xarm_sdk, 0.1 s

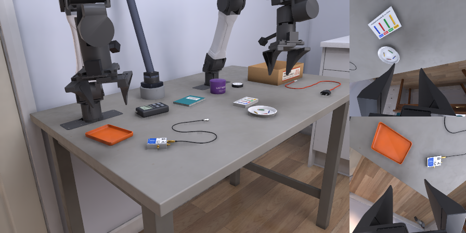R 323 -371 129, 0 5 -100, 64 77 4, 75. L 436 203 119, 17 -19 -97, 58 82 -6, 58. Camera 909 -681 315, -71 62 -34, 67 74 -5
right.set_servo_cartesian([322.5, -370.7, 128.6, 177.7, -2.1, 140.5])
right.set_gripper_position(850)
left.set_servo_cartesian([436.3, 202.8, 118.9, -176.4, 14.4, 145.7])
left.set_gripper_position(657)

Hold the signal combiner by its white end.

right.set_servo_cartesian([329.3, -358.4, 123.8, 177.1, -2.4, 133.2])
left.set_servo_cartesian([442.0, 185.7, 120.0, -176.5, 17.5, 139.7])
left.set_gripper_position(612)
